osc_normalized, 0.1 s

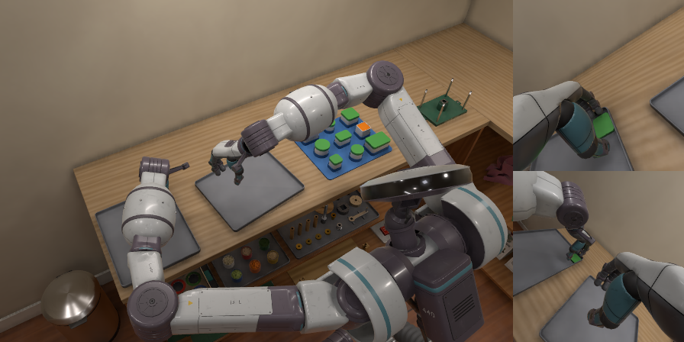R 654 241 191, 0 0 -100, 96 29 0, 53, tips 21 21 153, 34 95 155, 9 95 154. L 826 428 44, -8 0 -100, -100 1 8, 59, tips 21 -19 153, 34 -98 155, 9 -97 154. Base. Camera -148 640 1248, 55 -35 -76, -55 -84 -1

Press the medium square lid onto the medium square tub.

[0.000, 0.000, 0.000, 0.000, 0.000, 0.000, 0.10, 0.000, 0.000, 0.000, 0.000, 0.000, 0.000, 0.000, 0.000, 0.000, 0.001, 0.000, -0.017, 0.000, 0.000, 0.000, 0.00, 0.000, 0.000, 0.000, 0.000, 0.000, 0.000, 0.000, 0.000, 0.000, 0.000, 0.000, 0.000]
